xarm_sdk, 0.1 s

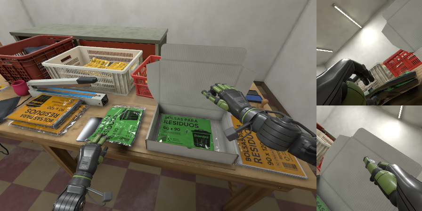R 538 -125 1009, 61 29 -74, 67 32 67, 0, tips 64 96 80, 23 80 105, 5 84 111, -13 78 105, -31 68 91. L 398 290 853, 87 6 -49, -49 -2 -87, 32, tips 15 -23 124, 23 -70 125, 6 -71 125, -10 -41 66, -22 -39 60. Base. Head 10 40. Camera 104 14 1344, 75 13 -64, 17 -99 0
right.set_servo_cartesian([538.0, -125.1, 1009.0, 137.8, 0.1, 115.7])
right.set_gripper_position(0)
right.move_thumb(64.1, 96.1, 80.1)
right.move_index(23.1, 80.3, 105.0)
right.move_middle(4.7, 83.9, 110.9)
right.move_ring(-13.2, 78.4, 105.4)
right.move_little(-31.3, 68.3, 90.7)
left.set_servo_cartesian([397.8, 290.0, 853.1, -119.7, 0.7, -86.2])
left.set_gripper_position(281)
left.move_thumb(14.8, -23.4, 124.1)
left.move_index(23.4, -69.9, 125.5)
left.move_middle(6.4, -70.5, 125.4)
left.move_ring(-9.7, -40.7, 66.0)
left.move_little(-21.5, -39.3, 59.6)
base.move(0.0, 0.0, 0.0)
head.move(9.9, 40.0)

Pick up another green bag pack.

right.set_servo_cartesian([537.9, -125.0, 1009.1, 137.9, 0.0, 115.7])
right.move_thumb(63.5, 96.3, 79.5)
right.move_index(23.1, 80.2, 104.9)
right.move_middle(4.8, 83.2, 111.4)
right.move_ring(-13.2, 78.5, 105.5)
right.move_little(-31.6, 68.7, 91.3)
left.set_servo_cartesian([406.9, 290.2, 847.5, -120.0, 0.7, -86.2])
left.set_gripper_position(280)
left.move_thumb(15.1, -22.7, 124.1)
left.move_index(23.4, -69.8, 125.5)
left.move_middle(6.4, -70.6, 125.3)
left.move_ring(-9.7, -40.7, 66.1)
left.move_little(-21.3, -39.4, 59.7)
base.move(-0.1, 0.2, 0.0)
